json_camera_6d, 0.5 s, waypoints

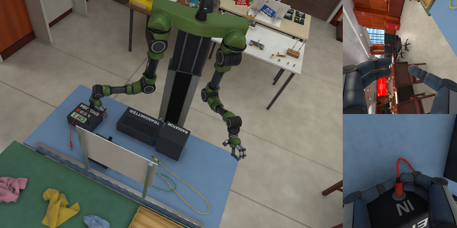R -533 -9 1946, 15 72 68, 89 20 -41, 11, tips 0 -19 129, 12 9 131, -12 11 131. L 423 283 1585, 23 92 -32, -23 38 90, 32, tips 0 25 130, 12 -24 131, -12 -24 130. Base. Camera 1631, 16 -60 -78
{"right": {"position": [-0.533, -0.009, 1.946], "rotation": [0.427, -0.666, 0.612, 0.892, 0.199, -0.405], "gripper": 0.011, "thumb": [0.000, -0.019, 0.129], "index": [0.012, 0.009, 0.131], "middle": [-0.012, 0.011, 0.131]}, "left": {"position": [0.423, 0.283, 1.585], "rotation": [-0.946, 0.134, -0.296, -0.228, 0.375, 0.898], "gripper": 0.032, "thumb": [0.000, 0.025, 0.130], "index": [0.012, -0.024, 0.131], "middle": [-0.012, -0.024, 0.130]}, "base": [0.000, 0.000, 0.000]}

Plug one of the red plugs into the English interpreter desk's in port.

{"right": {"position": [-0.537, -0.002, 1.940], "rotation": [0.427, -0.666, 0.612, 0.892, 0.199, -0.405], "gripper": 0.000, "thumb": [0.000, -0.009, 0.124], "index": [0.012, 0.004, 0.127], "middle": [-0.012, 0.004, 0.127]}, "left": {"position": [0.423, 0.282, 1.585], "rotation": [-0.946, 0.134, -0.296, -0.228, 0.375, 0.898], "gripper": 0.032, "thumb": [0.000, 0.025, 0.130], "index": [0.012, -0.024, 0.131], "middle": [-0.012, -0.024, 0.131]}, "base": [0.000, 0.000, -0.001]}
